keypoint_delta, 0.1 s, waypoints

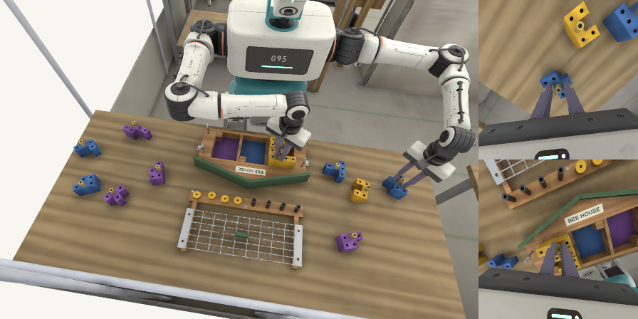R 173 772 465, 1 100 0, -79 1 62, 13. L 612 814 395, -1 100 -1, -63 0 78, 30. Base. Camera 878, 3 87 50, 100 -4 0

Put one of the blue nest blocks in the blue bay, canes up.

R501505500488500508508500492 L499500500520500477483500523 B500500500
